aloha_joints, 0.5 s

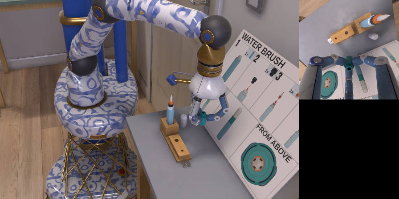R joints -27 33 20 63 -11 85 -87, 480 333 103, 1 0 -100, -66 75 0, 17, tips 0 -16 132, 15 8 132, -14 8 132. Torso joints 320. Base. Camera 1103 88 633, -80 13 -58, 15 99 1
[-0.474, 0.580, 0.349, 1.096, -0.192, 1.490, -1.511, 0.12, 0.000, -0.016, 0.132, 0.015, 0.008, 0.132, -0.014, 0.008, 0.132, 0.320, 0.000, 0.000, 0.000]

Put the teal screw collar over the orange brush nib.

[-0.300, 0.351, 0.498, 1.269, -0.164, 1.564, -2.457, 0.02, 0.000, -0.011, 0.128, 0.005, 0.004, 0.126, -0.005, 0.003, 0.126, 0.319, 0.000, 0.000, 0.000]
